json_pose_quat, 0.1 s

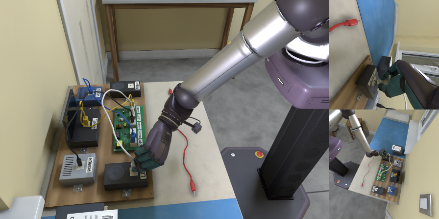R 589 285 78, 77 9 -63, -8 100 4, 1, tips 16 35 124, 17 57 126, 7 45 63, -10 43 56, -22 42 51. Base. Camera 545 690 656, -5 -74 -68, -100 4 3
{"arm": {"position": [0.589, 0.285, 0.078], "rotation": [0.429, -0.030, 0.902, 0.034], "gripper": 0.001, "thumb": [0.016, 0.035, 0.124], "index": [0.017, 0.057, 0.126], "middle": [0.007, 0.045, 0.063], "ring": [-0.010, 0.043, 0.056], "little": [-0.022, 0.042, 0.051]}, "base": [0.000, 0.000, 0.000]}

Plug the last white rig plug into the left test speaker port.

{"arm": {"position": [0.588, 0.284, 0.075], "rotation": [0.428, -0.030, 0.903, 0.034], "gripper": 0.000, "thumb": [0.018, 0.045, 0.121], "index": [0.018, 0.046, 0.122]}}
